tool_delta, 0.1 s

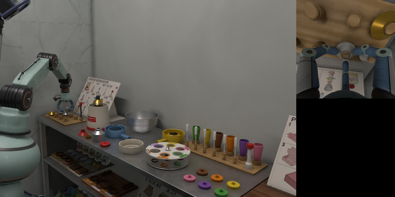R -591 534 2028, 0 100 0, -40 0 92, 40, tips 0 -28 133, 24 14 132, -24 14 133. Base. Camera 567, 0 20 98, 100 -1 0

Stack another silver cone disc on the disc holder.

R500500500500500500486t500510500i492496500m508495500 B500500500
